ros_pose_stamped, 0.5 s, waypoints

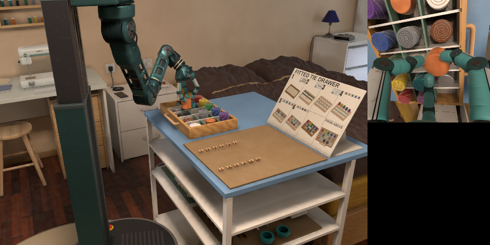R 378 284 147, 16 -8 -98, -90 39 -18, 35, tips 0 -17 148, 26 15 153, -27 15 153. Base. Camera 134 -1371 724, 12 91 -39, 99 -14 -3
pose: {position: {x: 0.3777, y: 0.2839, z: 0.1468}, orientation: {x: -0.545, y: 0.833, z: -0.076, w: 0.048}}
gripper: {position: 0.0351}
thumb: {thumb_x: 0.0000, thumb_y: -0.0167, thumb_z: 0.1484}
index: {index_x: 0.0259, index_y: 0.0150, index_z: 0.1528}
middle: {middle_x: -0.0268, middle_y: 0.0155, middle_z: 0.1529}
base: {forward: 0.0000, left: 0.0000, turn_left: 0.000}

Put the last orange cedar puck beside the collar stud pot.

pose: {position: {x: 0.3230, y: 0.4384, z: 0.1250}, orientation: {x: -0.577, y: 0.813, z: -0.069, w: 0.051}}
gripper: {position: 0.0213}
thumb: {thumb_x: 0.0000, thumb_y: -0.0172, thumb_z: 0.1489}
index: {index_x: 0.0115, index_y: 0.0065, index_z: 0.1472}
middle: {middle_x: -0.0123, middle_y: 0.0070, middle_z: 0.1473}
